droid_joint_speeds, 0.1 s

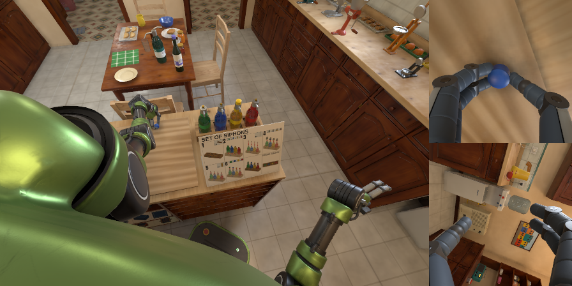R joints 9 -7 121 -34 -92 20, 513 -437 249, 64 -73 -24, 42 7 91, 80, tips 0 -49 145, 12 47 146, -12 48 146. L joints 48 41 35 28 -53 126, 527 674 30, -11 -1 -99, 99 10 -11, 20, tips 0 18 145, 12 -18 146, -12 -19 146. Torso joints 743. Base. Camera 95 33 885, 47 24 -85, 45 -89 0

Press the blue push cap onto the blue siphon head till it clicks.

[0.00, 0.00, 0.00, 0.00, 0.00, 0.00, 0.36, 0.000, 0.000, 0.000, 0.000, 0.000, 0.000, 0.000, 0.000, 0.000, -0.05, -0.24, 0.85, -0.19, -0.53, 0.36, 0.96, 0.000, 0.000, 0.000, 0.000, 0.000, 0.000, 0.000, 0.000, 0.000, 0.000, 0.000, 0.000, 0.00]
